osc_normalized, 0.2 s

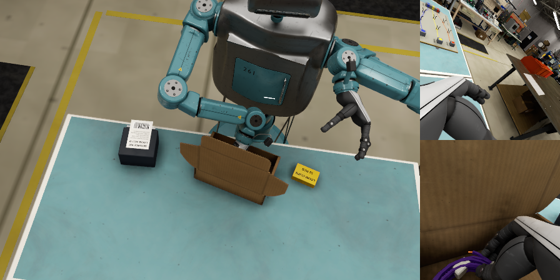R 485 42 26, 38 37 -85, 70 -71 0, 12, tips 15 31 125, 21 58 126, 4 58 126. L 475 287 419, 95 -20 -22, -11 -93 35, 96, tips 15 12 123, 21 -106 124, 4 -106 125. Base. Camera 1164 132 1365, -51 -15 -85, -36 93 5

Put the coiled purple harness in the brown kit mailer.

[0.000, 0.000, 0.000, 0.000, 0.000, 0.000, 0.40, -0.006, -0.103, 0.018, 0.004, 0.090, 0.010, -0.001, 0.072, 0.007, 0.000, 0.000, 0.000, 0.000, 0.000, 0.000, -1.00, 0.000, 0.000, 0.000, 0.000, 0.000, 0.000, 0.000, 0.000, 0.000, 0.000, 0.000, 0.000]
